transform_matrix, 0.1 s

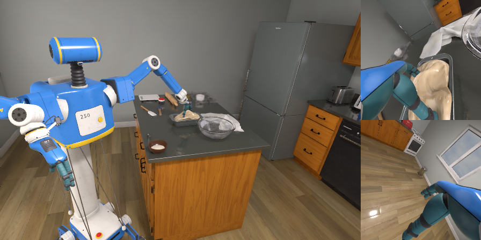R 460 -337 298, 0 1 -100, 100 0 0, 96, tips 15 -12 123, 21 106 124, 4 106 125. L 208 796 93, 1 0 -100, 14 -99 0, 96, tips 13 13 121, 20 -108 121, 4 -109 121. Base. Camera 1081 -566 780, -52 75 -42, 81 59 6
right matrix: 0.001 1.000 0.000 0.460 1.000 -0.001 0.006 -0.337 0.006 0.000 -1.000 0.298; gripper: 0.096; thumb: 0.015 -0.012 0.123; index: 0.021 0.106 0.124; middle: 0.004 0.106 0.125
left matrix: 0.990 0.139 0.014 0.208 0.139 -0.990 0.004 0.796 0.015 -0.002 -1.000 0.093; gripper: 0.096; thumb: 0.013 0.013 0.121; index: 0.020 -0.108 0.121; middle: 0.004 -0.109 0.121
base: 0.000 0.000 0.000

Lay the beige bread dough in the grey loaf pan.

right matrix: 0.000 1.000 -0.001 0.460 1.000 0.000 0.006 -0.338 0.006 -0.001 -1.000 0.296
left matrix: 0.990 0.141 0.007 0.208 0.141 -0.990 0.000 0.796 0.007 0.001 -1.000 0.066; gripper: 0.064; thumb: 0.016 -0.017 0.125; index: 0.021 -0.089 0.126; middle: 0.004 -0.102 0.122
